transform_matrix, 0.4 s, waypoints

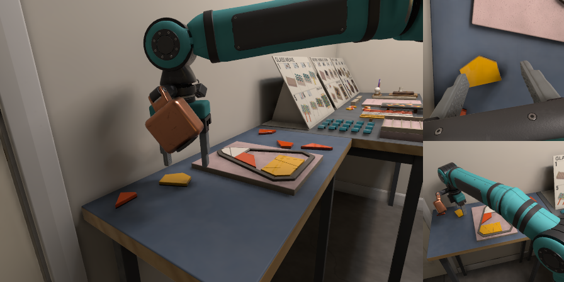R 641 589 49, 1 -5 -100, -78 -63 2, 73. Camera 229 828 229, 77 -57 -29, -61 -79 -4
matrix: 0.631 -0.776 0.010 0.641 -0.775 -0.630 -0.047 0.589 0.043 0.022 -0.999 0.049; gripper: 0.073

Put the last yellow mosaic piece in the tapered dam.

matrix: 0.666 -0.746 0.001 0.655 -0.746 -0.666 -0.001 0.611 0.002 0.000 -1.000 0.040
